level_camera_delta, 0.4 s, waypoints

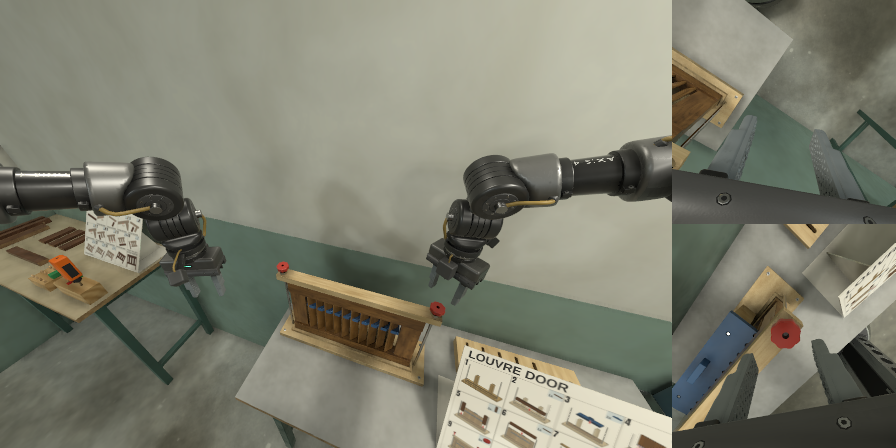R 263 440 358, 1 100 0, 57 0 -82, 51. L -312 443 362, 0 100 0, -100 0 -6, 51. Base. Camera 836, 0 56 83, 100 0 0

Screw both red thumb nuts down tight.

R498516499500486500500 L543497542500399500500 B500500500
